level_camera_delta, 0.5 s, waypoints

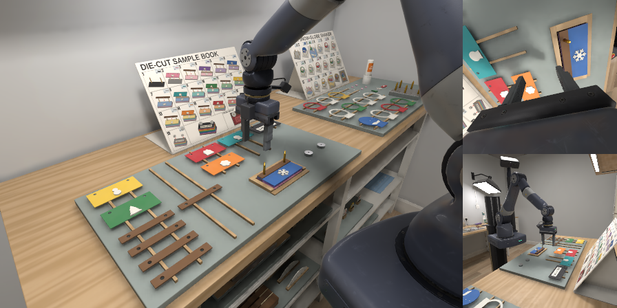R 59 338 660, 0 100 0, 69 0 -73, 66. Base. Camera 428, -1 50 87, 100 2 0

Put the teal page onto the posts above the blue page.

R442532655500501500504 B500500500
